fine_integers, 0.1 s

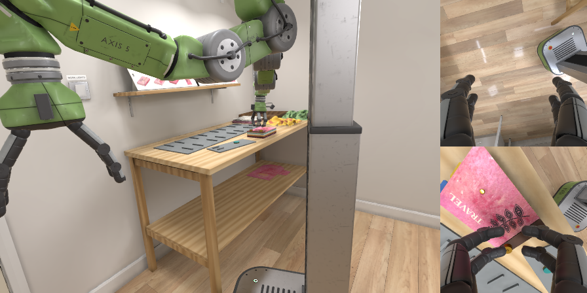R 200 -655 59, 10 6 -99, -50 86 0, 25, tips 18 -21 131, 18 20 131, -18 20 131, -18 -20 131. L 291 509 195, 0 0 -100, -56 -83 0, 126, tips 18 74 147, 18 -74 147, -18 -74 147, -18 74 147. Base. Camera -43 743 324, 32 -91 -25, -95 -31 -7
19952,-65541,5927,-7904,29286,460,2469,1787,-2066,13098,1842,2003,13100,-1842,2001,13056,-1842,-2035,13074,29056,50888,19469,-30011,9276,-8,12610,1842,7400,14657,1842,-7408,14653,-1842,-7407,14654,-1842,7407,14654,0,0,0

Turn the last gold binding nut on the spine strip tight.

19680,-63768,5842,-7907,29283,461,2437,1786,-2059,13096,1842,2034,13088,-1842,2023,13067,-1842,-2056,13085,29056,50892,19463,-30022,9280,-11,12610,1842,7402,14656,1842,-7410,14652,-1842,-7410,14652,-1842,7410,14652,-11,-15,-1
